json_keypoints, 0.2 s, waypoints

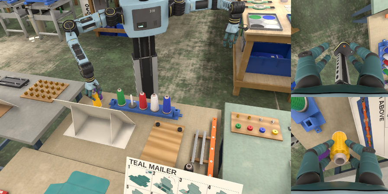R 374 -443 116, 0 0 -100, 60 -80 0, 23, tips 19 -19 130, 19 20 131, -19 19 131, -19 -19 131. L 399 473 354, 0 0 -100, 62 -78 0, 48, tips 19 32 131, 19 -32 131, -19 -32 131, -19 32 131. Base. Camera 1492 -284 968, -76 12 -64, 22 97 -7
{"right": {"points": [374.1, -443.2, 236.4, 361.4, -425.8, 116.4, 387.3, -460.6, 116.4], "thumb": [19.1, -19.5, 130.4], "index": [18.6, 20.1, 130.7], "middle": [-18.6, 19.2, 130.7], "ring": [-18.6, -18.7, 130.7]}, "left": {"points": [398.7, 473.1, 473.7, 419.8, 446.6, 353.6, 377.4, 500.1, 353.7], "thumb": [18.8, 32.1, 131.2], "index": [18.6, -32.4, 130.9], "middle": [-18.6, -31.9, 131.3], "ring": [-18.6, 32.3, 131.3]}, "base": [0.0, 0.0, 0.000]}

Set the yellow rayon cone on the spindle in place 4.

{"right": {"points": [402.4, -408.5, 266.4, 392.7, -398.3, 146.4, 412.5, -418.7, 146.4], "thumb": [18.1, -2.5, 123.9], "index": [18.6, -6.4, 118.7], "middle": [-18.6, -6.8, 118.7], "ring": [-18.6, 7.8, 117.7]}, "left": {"points": [399.4, 474.2, 473.7, 420.7, 447.2, 353.8, 378.7, 500.6, 353.6], "thumb": [18.3, 32.7, 131.0], "index": [18.6, -31.8, 130.7], "middle": [-18.6, -31.6, 131.2], "ring": [-18.6, 32.0, 131.2]}, "base": [-0.1, -0.5, 0.000]}
